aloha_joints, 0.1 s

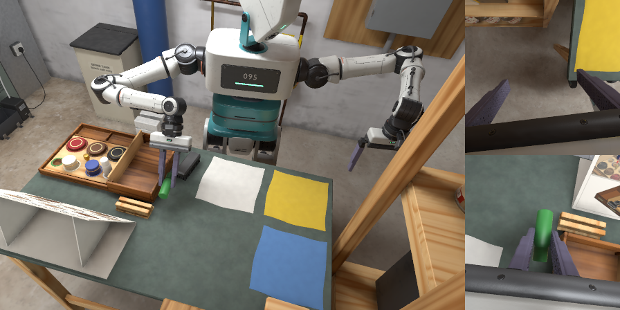R joints 61 62 -64 137 -133 89 72, 455 -239 92, 57 -3 -82, -5 -100 0, 30. L joints 11 106 -7 113 106 -88 21, 341 452 152, 0 0 -100, 0 -100 0, 128. Torso joints 345. Base. Camera 1053 -19 898, -69 -1 -73, -9 99 7
[0.190, 1.855, -0.115, 1.981, 1.858, -1.534, 0.362, 1.00, 1.061, 1.083, -1.115, 2.398, -2.313, 1.556, 1.252, 0.23, 0.345, 0.000, 0.000, 0.000]

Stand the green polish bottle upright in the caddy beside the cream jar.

[0.192, 1.855, -0.116, 1.982, 1.859, -1.534, 0.363, 1.00, 1.126, 1.102, -1.052, 2.388, -2.178, 1.585, 1.185, 0.21, 0.344, 0.000, 0.000, 0.000]
